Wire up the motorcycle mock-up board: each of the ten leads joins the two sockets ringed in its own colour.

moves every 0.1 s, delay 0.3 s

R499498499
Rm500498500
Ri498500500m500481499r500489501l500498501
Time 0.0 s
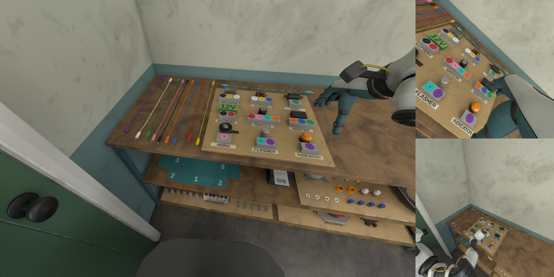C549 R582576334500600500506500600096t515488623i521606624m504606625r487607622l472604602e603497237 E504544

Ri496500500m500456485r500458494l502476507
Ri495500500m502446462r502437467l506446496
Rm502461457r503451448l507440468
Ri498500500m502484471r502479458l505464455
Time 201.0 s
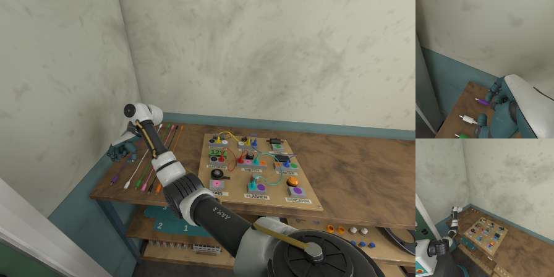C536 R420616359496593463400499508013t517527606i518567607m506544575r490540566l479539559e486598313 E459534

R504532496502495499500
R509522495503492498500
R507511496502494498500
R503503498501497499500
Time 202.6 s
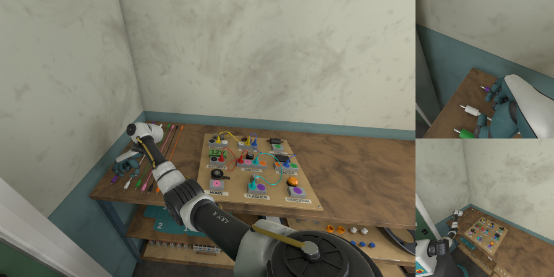C536 R419638356498593463400500506013t517527606i518567607m506544575r490540566l479539559e487605308 E459534

R500505499
R498503499
R496502499
R495503499
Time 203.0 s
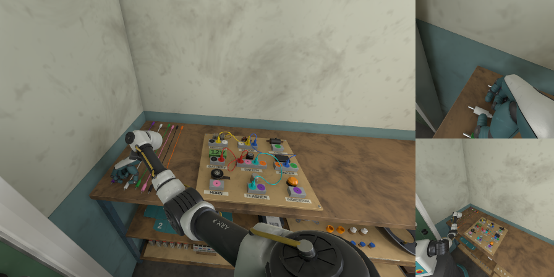C536 R418642354497593463400500507013t517527606i518567607m506544575r490540566l479539559e487606307 E459534

R495504499
R495502499
R496499499
R498500498
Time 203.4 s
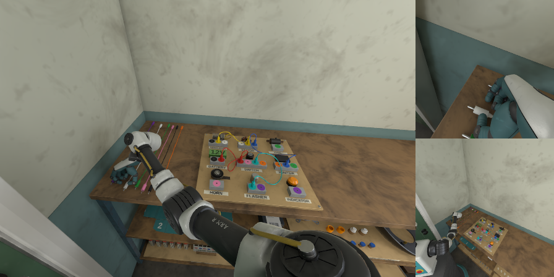C536 R416644354498593462400500507013t518527606i518567607m506544575r490540566l479539559e486604307 E459534

R501502498
hold
hold
hold
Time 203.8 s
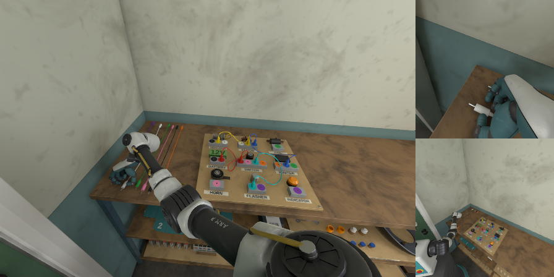C536 R415645354498593463400500507013t517527606i518567607m506544575r490540566l479539559e485604307 E459534

Ri500500501
Rt500504501i500496501
hold
Ri500495500
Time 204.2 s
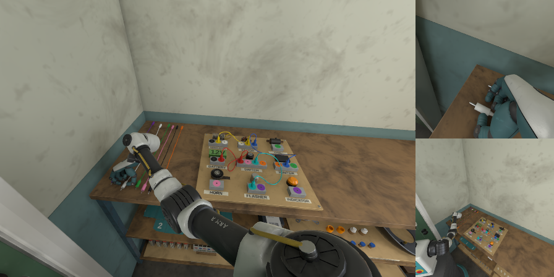C536 R415645354497593463400500507012t518528606i518567607m506544575r490540566l479539559e485604307 E459534

Rt499503500i500495500
Ri500495500
Ri501495500
Rt500496500i501495500
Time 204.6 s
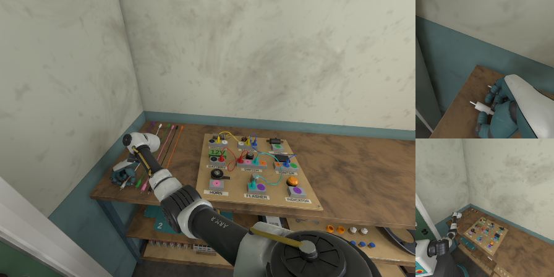C536 R415645354497593463400500507006t518532606i518562608m506543575r490540566l479539559e485604307 E459534

Rt500499500i500499500
Rt501506498i501496497m500500498r500500498l500500499
Rt501512495i502492495m500500497r500500497l500500497
R501498498t501514494i502489494m500500497r500500497
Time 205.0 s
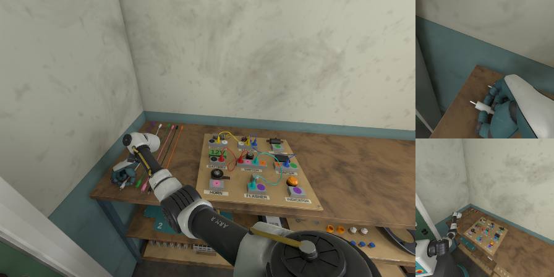C536 R415645354497593463400500507005t518531606i519557608m506543575r490540566l479539559e485604307 E459534

R500492498m500500497r500500497l501500497
R500484499t501510496i501491495m500500497r500500497
R500474499t501505498i500494498m500500497r500500497l501501498
R498464497501500501500m500500497r500500497l500500498
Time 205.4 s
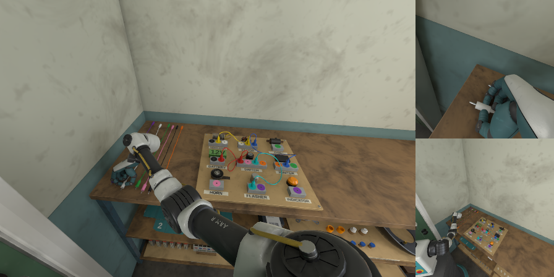C536 R415644354497593463400500507000t518535605i520557607m506544571r490540563l479539556e485604307 E459534

R493453492503500504500m500500497l500500498
R490446488504499506500i500494497m500500497r500501497l500500498
R490444485504499506500
R492444485504499506500m500500497l500501499
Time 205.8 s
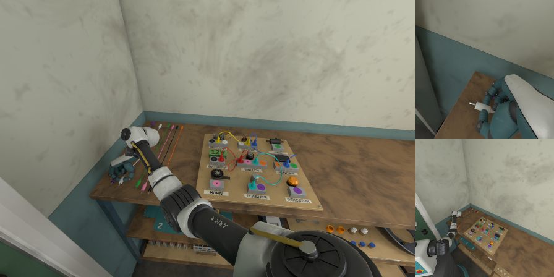C536 R415633354496593464400499507001t518534606i519557608m506544568r490540560l479540554e484603307 E459534

R495444484505500507500m500501498r500501499l500501499
R497443483506500507500m500501498l500501499
R499444482506500507500m500501499r499501499l500501499
R500444483506500508500r499501499
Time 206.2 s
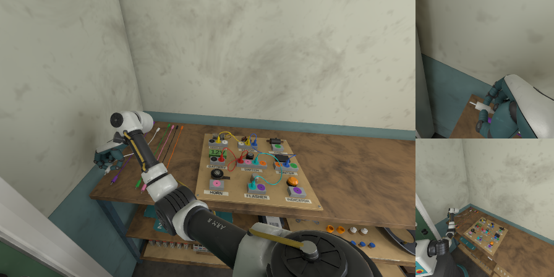C536 R410610348488595470401489506001t518534606i518557608m506544564r490541557l479540552e481602305 E459534

R502443484507501509500r500501499
R504443486507501509500r500501499
R506443491508502509500
R506443499510504510500
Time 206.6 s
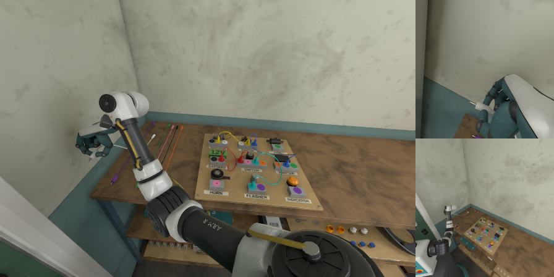C536 R410586342476595479403477505002t518534606i518557608m506545563r490542556l478542551e476598303 E459534

R506447510511507510500
R505454523511509509500
R504463536510510508500
R503472545509511507500i501494496
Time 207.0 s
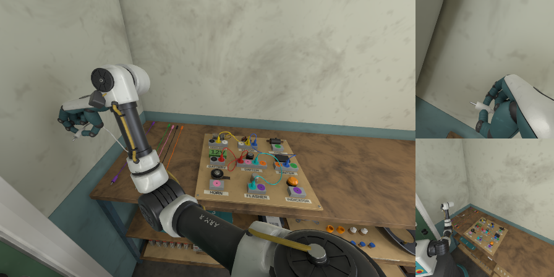C536 R411563341462592493407463505002t518534606i518557608m506545563r490543556l478542551e473591306 E459534

R503478549509511507500t501507496i502492495
R503481549509511506500t501509496i502491495
R503483550509511506500t501510495i502490494
R504484550509512505500t502512494i502489493
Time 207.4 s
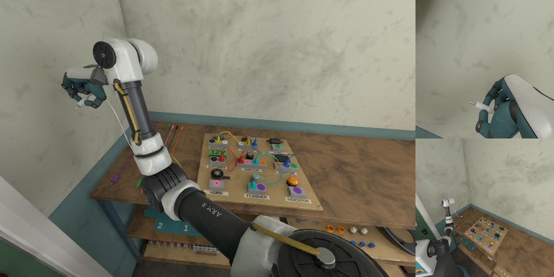C536 R413548358453587513414451513002t518534606i519557608m506545563r490543556l478542551e477583314 E459534

R506486550510512505500t502513494i502488493
R507486551510512506500t502513493
R507487551510512506500
R508484550511513506500
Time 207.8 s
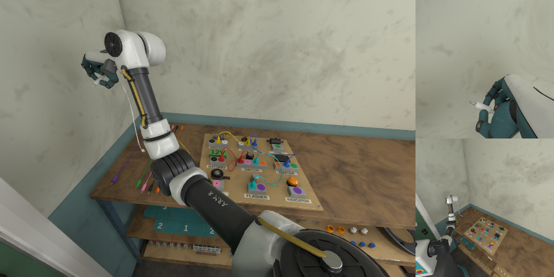C536 R414541381450581531420443520001t518535606i519556607m506545563r490543556l478542551e481577319 E459534

R509481547513513506500
R508478540514513506500
R505472529515512507500
R502466516517511507500
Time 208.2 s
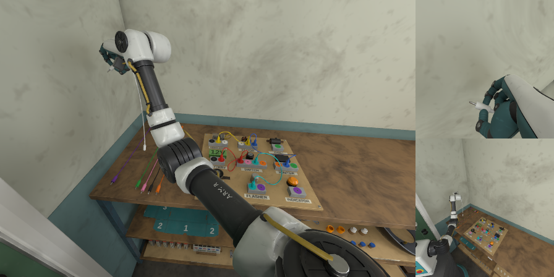C536 R418535404451570551430433524001t518535606i520556608m506545563r490543556l478542551e484570323 E459534

R502462501518510506500
R507463488518509505500
R520469477517509504500t501509495i501490494
R531480470514509503500
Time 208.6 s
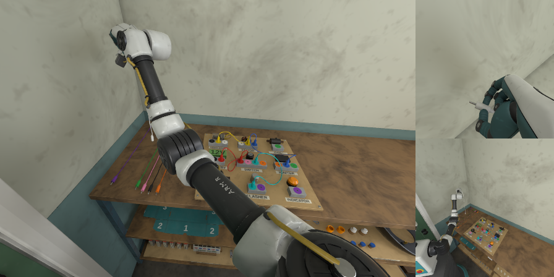C536 R421520416456549575441421517001t518535606i520556608m506545563r490543556l478542551e482566322 E459534

R540490466512509503500t502511494i501489493
R544499465509509502500t502513494i501488493
R544505465507509501500
R544509465505509500500
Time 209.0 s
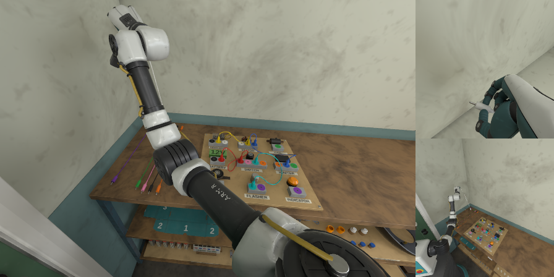C536 R431510408463531588446416507001t518535606i520556608m506545563r490543556l478542551e482579319 E459534

R544513467504509500500
R544518470502509499500
R542525475501509498500
R537531485499510496500
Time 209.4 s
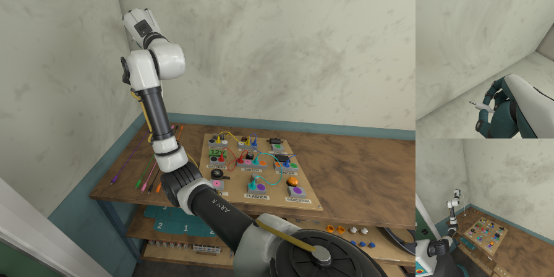C536 R450513394475521594449414505001t518535606i520556608m506545563r490543556l478542551e486595315 E459534

R527539502496510493500
R517545517493509491500
R508547527492508490500t502511494
R504545531492507490500t501507497i500492496r500501500
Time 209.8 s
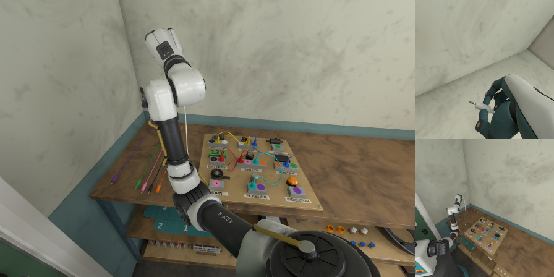C536 R467524386489520597447416511001t518535606i520556608m506545563r490543556l478542551e496608312 E459534

R503543531492506490500t501504498i500495497
R505544530492505491500
R508544527492505492500
R512546524492505491500
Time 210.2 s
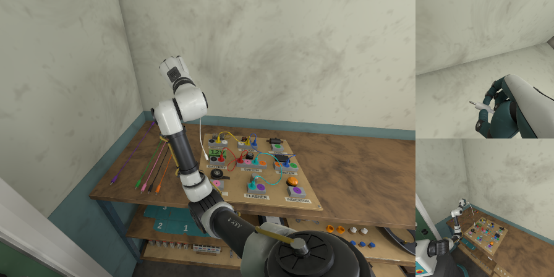C536 R471545398503532595438427527001t519534606i519556608m506545563r490543556l478542551e506614311 E459534

R517546519492506491500
R521547516492506491500
R524545512492506491500
R528544510492506491500
